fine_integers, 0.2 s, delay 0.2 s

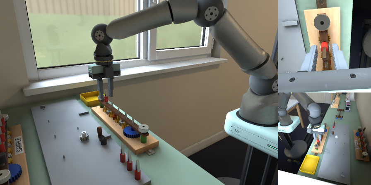R 586 -323 890, 0 1 -100, -100 0 0, 28. Camera 863 333 1143, -52 -79 -33, -84 55 0
58593,-32287,89001,-22239,22129,46,2779

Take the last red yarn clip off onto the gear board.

58618,-32336,87396,-22238,22147,-11,2779
